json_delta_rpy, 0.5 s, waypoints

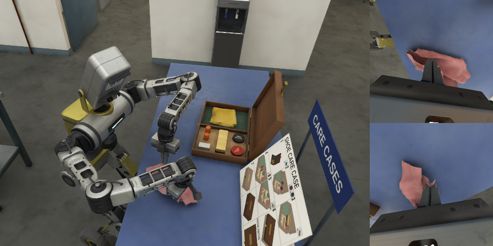R 470 -133 70, -16 3 -99, -17 -98 0, 2. L 343 -1 90, 0 -12 -99, 100 0 0, 2. Base. Camera 744 -717 1037, -30 69 -66, 91 42 3

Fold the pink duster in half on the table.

{"right": {"position": {"x": -36.3, "y": -26.0, "z": 93.8}, "rotation": {"roll": 0.1, "pitch": 2.4, "yaw": -35.7}, "grip": 0.00}, "left": {"position": {"x": 18.7, "y": 9.6, "z": 86.1}, "rotation": {"roll": 1.4, "pitch": 0.3, "yaw": 0.0}, "grip": 0.01}}
